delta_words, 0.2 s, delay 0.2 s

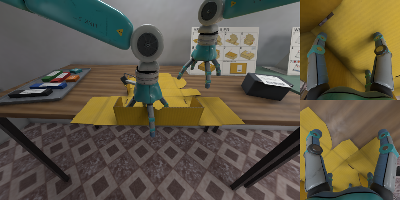R 207 164 422, 9 99 9, 2 9 -100, 126, tips 0 -81 118, 82 0 118, 0 81 118, -82 0 117. L -7 237 258, 0 100 0, -20 0 98, 126, tips 0 73 123, 73 0 123, 0 -72 124, -73 0 123. Base. Head 2 34. Camera 1030, 0 56 83, 100 0 0

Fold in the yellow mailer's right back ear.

R right 81 down 14 away 2 tipnear 4 tipleft 3t500500501i500500500m500500501r500500500 L left 2 down 11 near 1 tipnear 2 cw 1t500497501i492500503m500500499r507500503 B500500500
